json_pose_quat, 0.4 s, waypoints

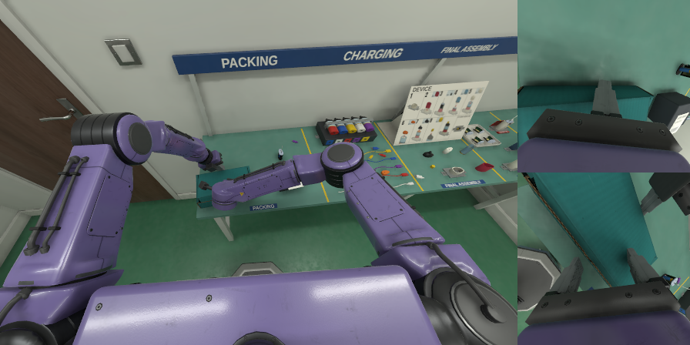R 457 98 80, 49 7 -87, 86 -22 47, 81. L 601 142 56, 19 -35 -92, 12 -92 37, 0. Base. Camera 120 -4 741, 54 -3 -84, -6 -100 0
{"right": {"position": [0.457, 0.098, 0.080], "rotation": [0.132, 0.749, 0.611, 0.220], "gripper": 0.081}, "left": {"position": [0.601, 0.142, 0.056], "rotation": [0.185, 0.976, 0.078, 0.081], "gripper": 0.000}, "base": [0.000, 0.000, 0.000]}

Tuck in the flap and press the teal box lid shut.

{"right": {"position": [0.452, 0.097, 0.059], "rotation": [0.130, 0.751, 0.610, 0.217], "gripper": 0.080}}
